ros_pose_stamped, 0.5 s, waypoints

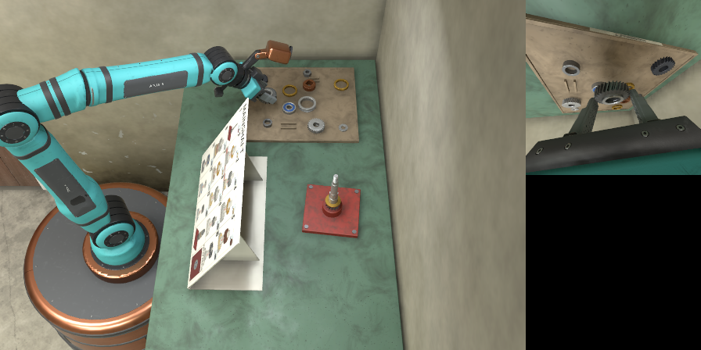R 570 289 81, 55 28 -79, -45 89 1, 57. Base. Camera 653 -892 1399, -5 55 -83, 100 4 -4
pose: {position: {x: 0.5702, y: 0.2895, z: 0.0806}, orientation: {x: -0.216, y: 0.920, z: 0.078, w: 0.318}}
gripper: {position: 0.0571}
base: {forward: 0.0000, left: 0.0000, turn_left: 0.000}

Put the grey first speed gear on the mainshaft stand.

pose: {position: {x: 0.6234, y: 0.2077, z: 0.1416}, orientation: {x: 0.074, y: 0.941, z: -0.025, w: 0.330}}
gripper: {position: 0.0470}
base: {forward: -0.0001, left: 0.0000, turn_left: 0.000}
